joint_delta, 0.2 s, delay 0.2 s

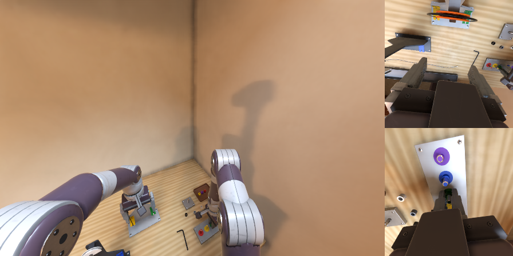R joints 25 32 30 114 0 5 60, 331 -313 27, 0 0 -100, -100 -9 0, 15. L joints -26 15 18 94 0 54 26, 414 15 249, 0 0 -100, 0 -100 0, 94. Torso joints 714. Base. Camera 25 -41 820, 80 -39 -45, -44 -90 0

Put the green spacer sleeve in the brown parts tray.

R501462486522501530498495 L500499500501500500500500 B500500500
